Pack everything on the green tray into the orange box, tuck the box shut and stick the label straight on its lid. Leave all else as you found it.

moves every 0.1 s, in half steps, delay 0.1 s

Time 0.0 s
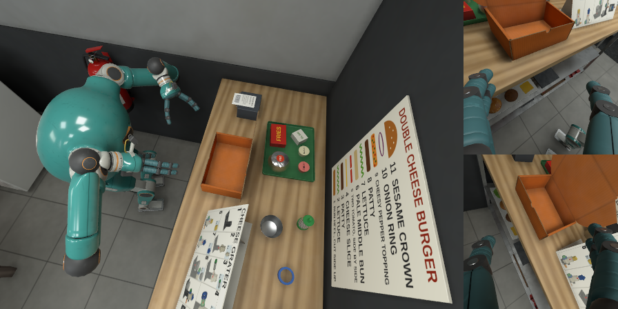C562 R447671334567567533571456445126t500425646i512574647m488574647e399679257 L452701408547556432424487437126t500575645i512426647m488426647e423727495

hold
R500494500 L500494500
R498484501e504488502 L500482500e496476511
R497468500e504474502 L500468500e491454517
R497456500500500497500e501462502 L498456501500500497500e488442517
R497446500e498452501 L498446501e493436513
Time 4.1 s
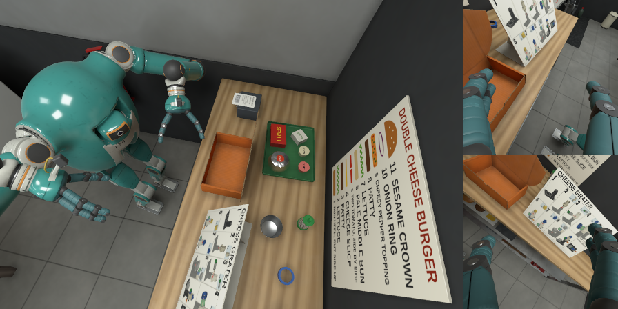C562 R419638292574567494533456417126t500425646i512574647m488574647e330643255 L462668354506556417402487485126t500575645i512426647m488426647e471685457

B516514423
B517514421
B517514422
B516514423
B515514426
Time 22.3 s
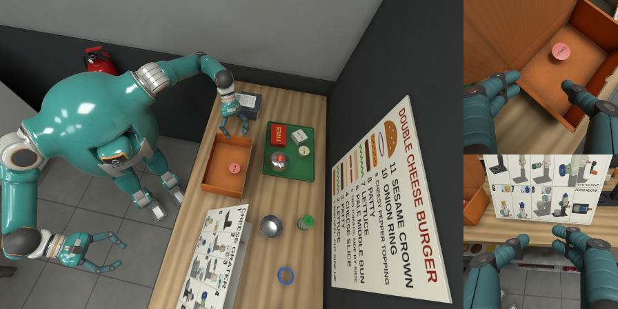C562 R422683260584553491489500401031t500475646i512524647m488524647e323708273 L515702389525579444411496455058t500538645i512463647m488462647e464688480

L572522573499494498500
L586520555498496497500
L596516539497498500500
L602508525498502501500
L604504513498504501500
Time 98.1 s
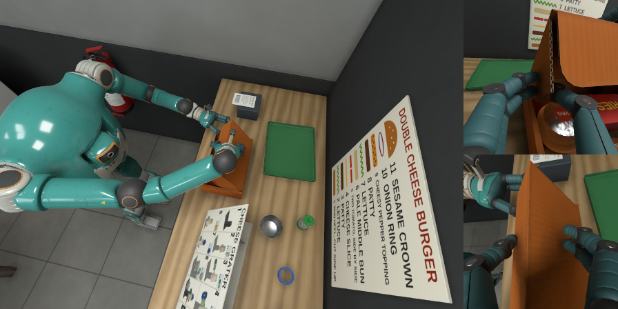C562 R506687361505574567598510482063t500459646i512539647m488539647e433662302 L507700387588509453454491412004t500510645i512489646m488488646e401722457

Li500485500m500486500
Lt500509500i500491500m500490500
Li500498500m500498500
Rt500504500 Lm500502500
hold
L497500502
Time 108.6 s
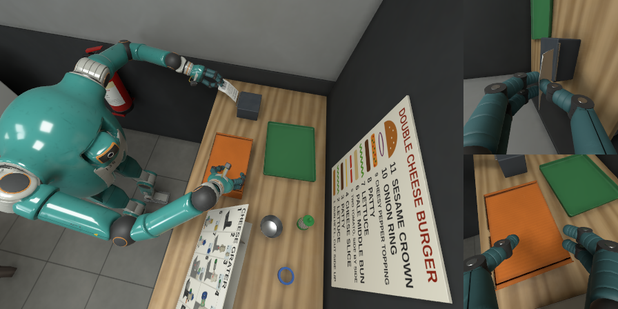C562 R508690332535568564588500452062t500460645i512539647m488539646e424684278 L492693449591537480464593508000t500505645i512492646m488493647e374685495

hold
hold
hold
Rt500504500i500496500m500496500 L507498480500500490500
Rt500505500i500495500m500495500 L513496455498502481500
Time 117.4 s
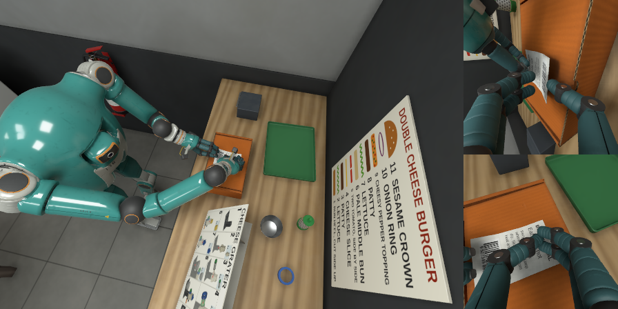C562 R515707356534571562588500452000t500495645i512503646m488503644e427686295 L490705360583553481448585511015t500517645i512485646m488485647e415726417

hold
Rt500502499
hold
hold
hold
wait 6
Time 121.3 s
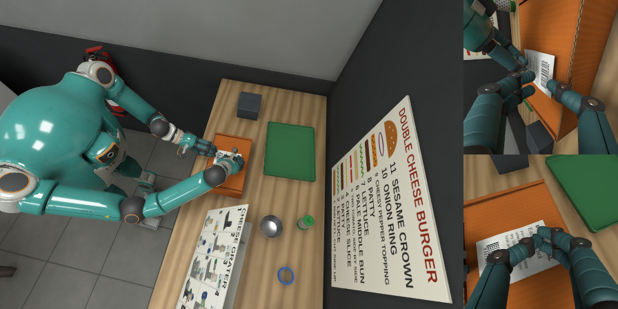C562 R515707356534571562588500452000t500495644i512503646m488504644e427686295 L487705360583553481448585511015t500517645i512485646m488485647e413727417

hold
hold
hold
L485504507
L469508516
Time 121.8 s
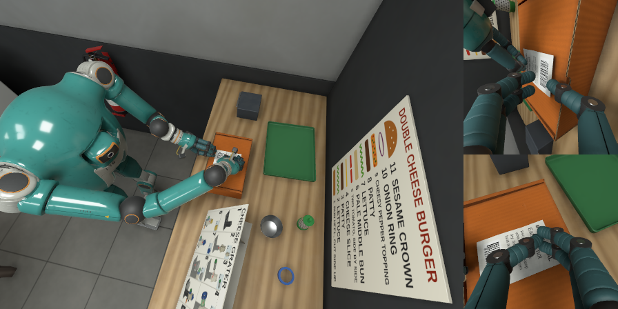C562 R515707356534570562588500452000t500495644i512503646m488503644e427686295 L485705361583553481448585511015t500517645i512485646m488485647e412728418

Rt500502500m500503502 L469526532499500496500
L475544547500500493500
L479554554500500493500
Rt500502499 L482552549500500493500
L495550536499500496500
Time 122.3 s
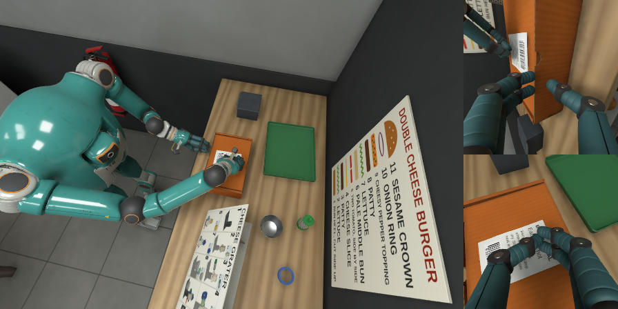C562 R515707356534571562588500452000t500495645i512503646m488503644e427686295 L478716372585548481453588511015t500517645i512485646m488485647e396733433

L510542523499500496500e471498540
L520530510
L521520501
L513510497
hold
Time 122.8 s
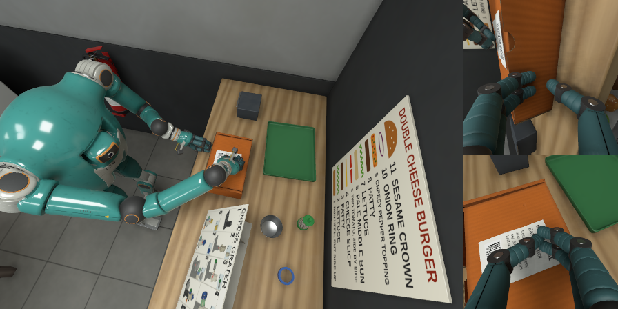C562 R515707356534570562588500452000t500495645i512503646m488504644e427685295 L481722375586546481455589510014t500517645i512485646m488486646e393732438

Li500499501
Rm500501501 Lm500497500
Li500498501
R502500499 Lm500497501
R503492500 Lm500497501
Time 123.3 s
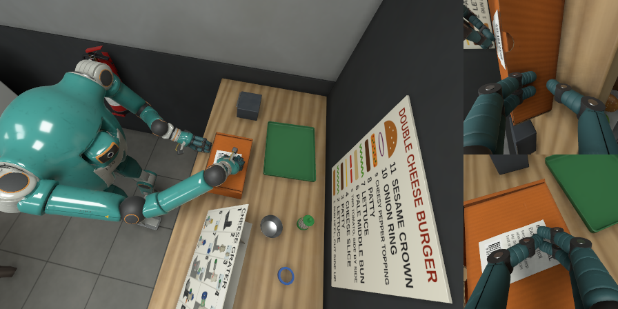C562 R515707356534571562588500452000t500495645i512503646m488504645e427685295 L481723375586546481455589510014t500517645i512486646m488486646e392732438

R509490505
R515492509 Li500498501m500497501
R510502507
R504510502
R502514499 Li500498501m500498501
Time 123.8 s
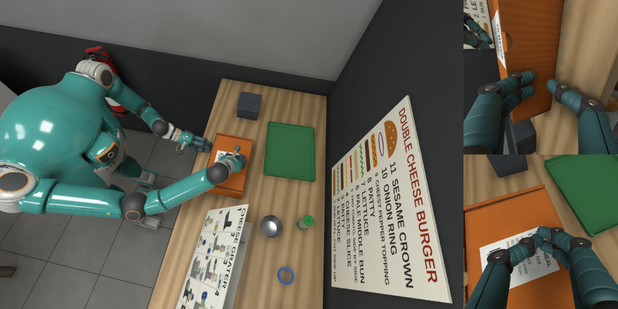C562 R517707357534571562588500452000t500495645i512503646m488505645e428682297 L482723375586547481454588510015t500517645i512485647m488484646e393732438

R500514500
R500510500
R497510500 Li500498501m500498501
R488510501m500501501
R478510504e489522483
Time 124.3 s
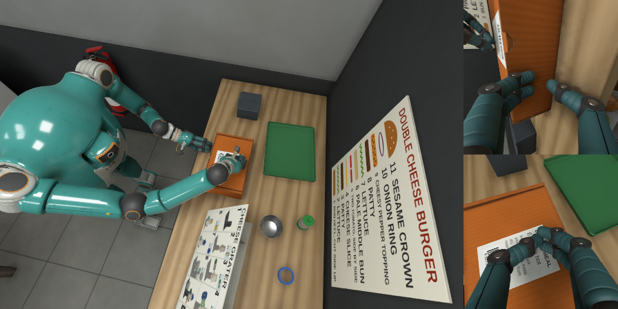C562 R516707357534570562588500452000t500495644i512503646m488506645e427684297 L482723375586547481455588510016t500517645i512484647m488484647e393732438

R469510506
R466512506 Lm500499501
R465512507
R464512505
R464512505
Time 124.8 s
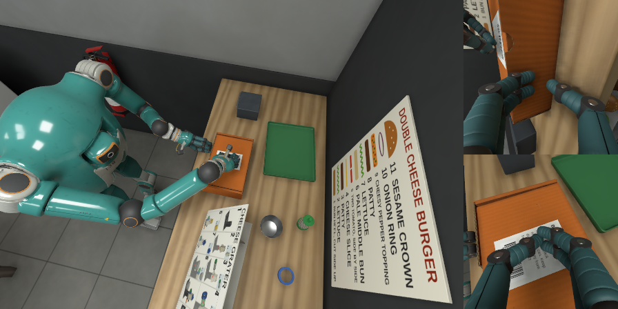C562 R508707359535570562588499452000t500495644i512503646m488511648e424691292 L482723375586546481455589510016t500517645i512484647m488484647e393732438

R464514505 Li500498500m500499500
R464516505
R465514507
R465514507 Li500499500
R464512505
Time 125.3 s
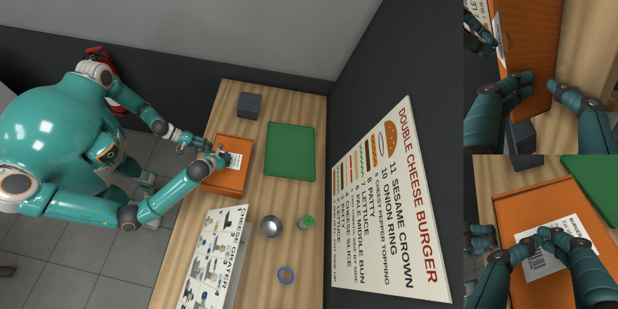C562 R500707360535570562587499452000t500495644i512503646m488509647e420697290 L482723375586547481455588510016t500517645i512484647m488484647e393732438

R464514505
R462516507 Lm500499500
R464514505
R469514506
R481512502
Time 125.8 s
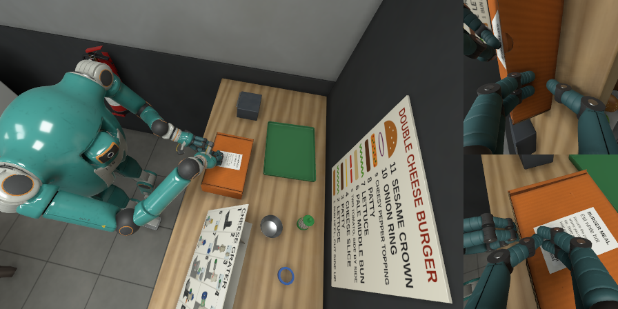C562 R491708362535570562588499452000t500495644i512503646m488508646e416702288 L482723375586547481455588510016t500517645i512484646m488484647e393732438

hold
R497512500
hold
R497508500t500501500i500499500 L502500503498500501500t500505500i500494500m500495500
R496492498t500494500i500505500m500503500 L496494521497504502500t500512500i500485500m500485500
R497470490t500483501i500517501m500513501 L491484545494508505500i500483500m500483500
R497452467502506499500t500476501i500522501m500520501 L492464565486514508500i500489500m500489500
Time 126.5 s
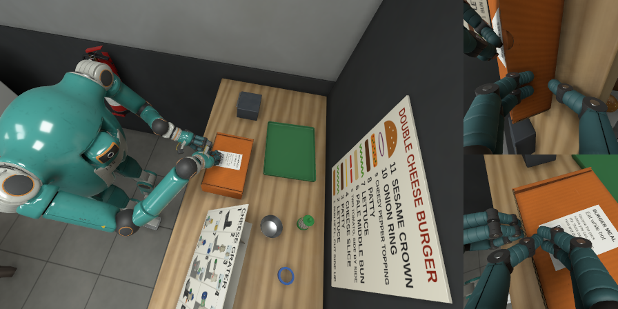C562 R490707361534571562588500452000t500493645i512505646m488508646e417701287 L481722378585547478454588510030t500524645i512476647m488477647e392731444

R495450441503510498500t500480500i500521500m500517500 L499446577480518513500i500498500m500498500
R492458421503514498500t500488500i500513500 L515434579478512514500i500502500e526448589
R491464413503514498500 L533430573480502513500e540450565
R492468408503514498500t500499500i500502500m500502500 L544430570483496513500
R493466409502514496500 L544438564486494511500i500501500m500501500
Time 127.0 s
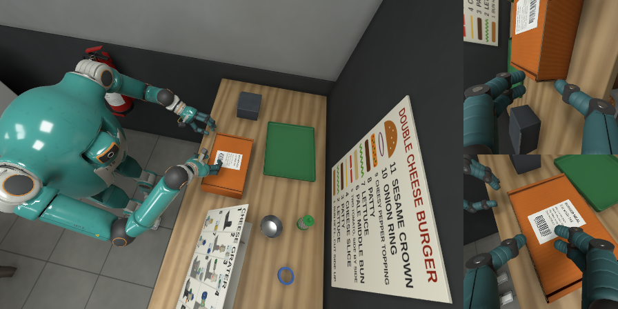C562 R488694343542568560582499443040t500470645i512528647m488527646e413700275 L485706397578551463445583499040t500529645i512471646m488471647e399719463

R492466411502516496500t500501500 L535454549489494509500
R492468411502514499500 L524470532494496505500
R493468412502514499500 L513484517497498502500
R493472422503512498500
R496478442502510499500
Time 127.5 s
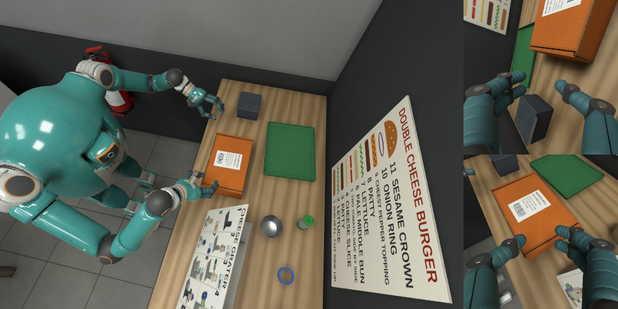C562 R486685319552566554574498432040t500471645i512528647m488527646e408699262 L492696407576553462440580491040t500529645i512472646m488472647e404714467

R498486461502506499500
R500492480
R500500493500502500500
hold
hold
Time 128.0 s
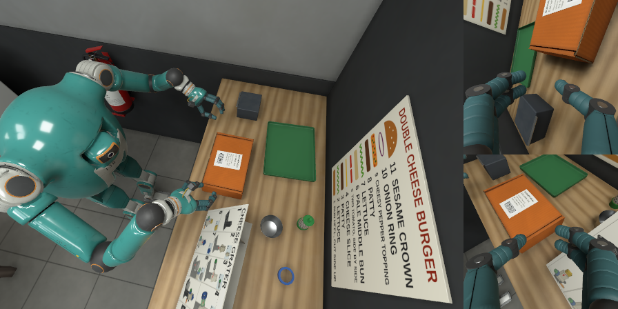C562 R486682311555565553571498429040t500471645i512528647m488527646e406699260 L492696407576553462440580491040t500529645i512472646m488472647e404714466

hold
hold
hold
hold
hold
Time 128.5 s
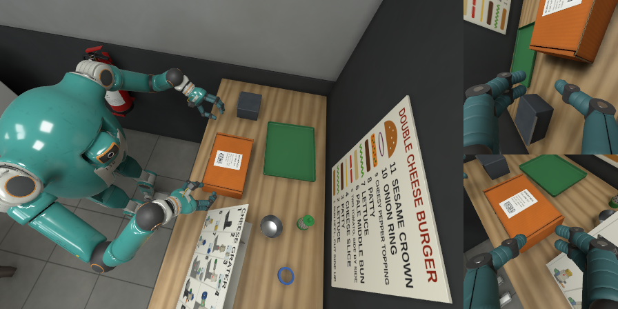C562 R486682312555565553570498429040t500471645i512528647m488527646e406699260 L492696407576553462440580491040t500529645i512472646m488472647e404714466

hold
hold
hold
hold
hold
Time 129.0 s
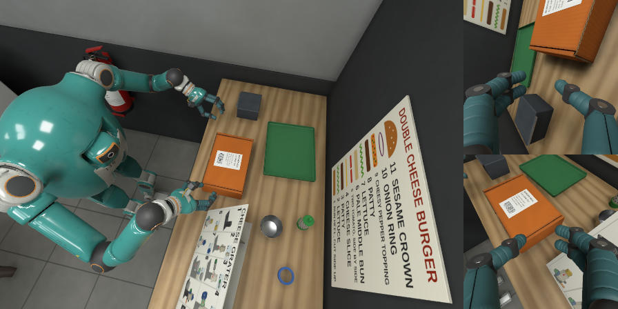C562 R486682312555565553570498429040t500471645i512528647m488527646e406699260 L492696407576553462440580491040t500529645i512472646m488472647e404714466

done
